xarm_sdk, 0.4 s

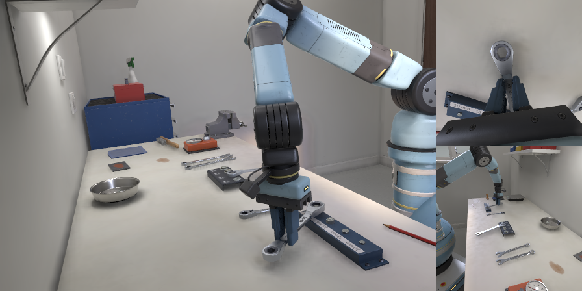R 411 587 35, -2 -5 -100, 98 -19 -1, 17. Camera 217 1195 372, 46 -86 -22, -89 -46 -9
arm.set_servo_cartesian([410.5, 587.2, 35.0, -179.5, 2.9, 79.2])
arm.set_gripper_position(151)

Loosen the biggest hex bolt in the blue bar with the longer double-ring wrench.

arm.set_servo_cartesian([411.0, 586.1, 30.2, -179.7, 5.0, 80.1])
arm.set_gripper_position(2)
